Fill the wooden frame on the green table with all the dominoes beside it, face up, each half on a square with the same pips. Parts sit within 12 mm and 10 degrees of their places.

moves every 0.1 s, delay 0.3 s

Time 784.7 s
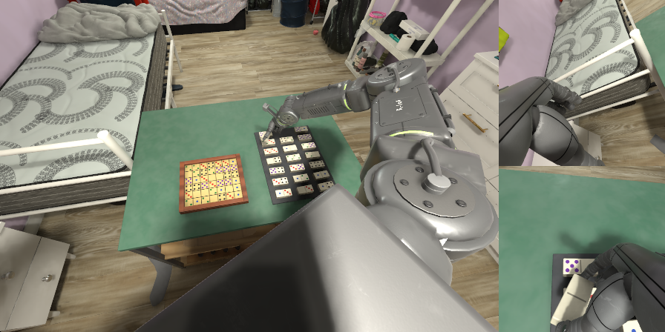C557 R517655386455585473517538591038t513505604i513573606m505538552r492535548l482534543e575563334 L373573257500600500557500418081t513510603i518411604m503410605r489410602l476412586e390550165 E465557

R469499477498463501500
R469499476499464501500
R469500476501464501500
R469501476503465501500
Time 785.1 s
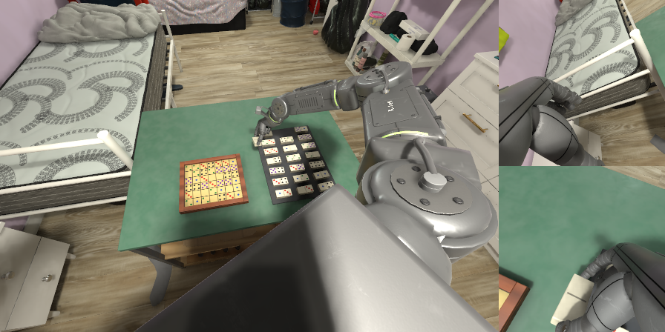C557 R507655378471582451475543587038t513505604i513573606m505538552r492535547l482535543e570567335 L373573257500600500557500418081t513510603i518411604m503410605r489410602l476412586e390551165 E465557

R469502476504466502500e478508504
R470502476505467504500e478508504
R470503475506467505500
R471504475507468507500
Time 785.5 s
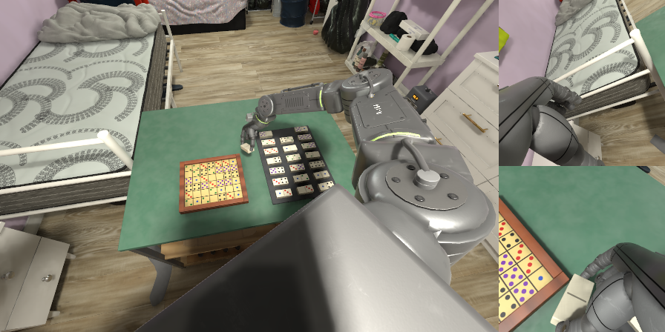C557 R496655369494584446437539567038t513505604i513573606m505538552r492535547l482535543e564571337 L373573257500600500557500418081t513510603i518411604m503410605r489410602l476412586e390550165 E465557

R471505475507469508500
R471505475506470510500
R471506475505470511500
R472507475504470513500
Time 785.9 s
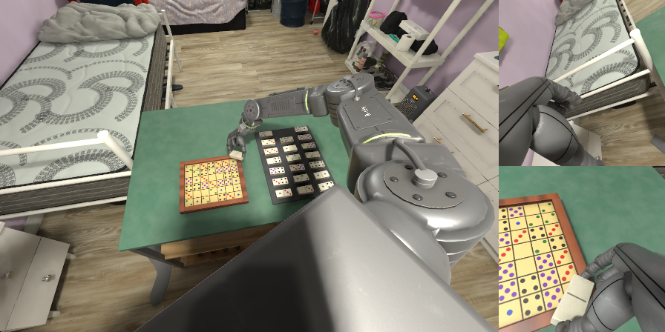C557 R487657362506587452416531544038t513505604i513573606m505538552r492535547l482535543e557574337 L373573257500600500557500418081t513510603i518411604m503410605r489410602l476412586e390551165 E465557

R472507475504470515500t502513500i500487499r499501500
R474508476503472515500
R476508478501475514500e475519493
R481509482500480511500e475516494
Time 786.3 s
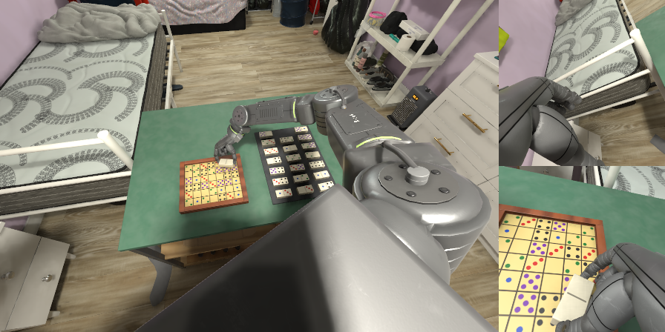C557 R476660353509591461401513508038t513505605i512573606m505538552r491536547l482535542e551581336 L373573257500600500557500418081t513510603i518411604m503410605r489410602l476412586e391551165 E465557

R486508487499484509500
R492505492
R497502496500496503500
Rt499513499
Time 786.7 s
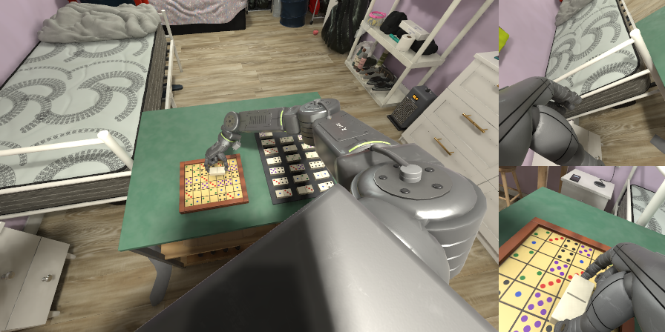C557 R469663347507592463401501486038t514505605i512573605m505538552r491536547l482535542e543587333 L373573257500600500557500418081t513510603i518411604m503410605r489410602l476412586e391551165 E465557

hold
R501499500
hold
R501503499500499500500
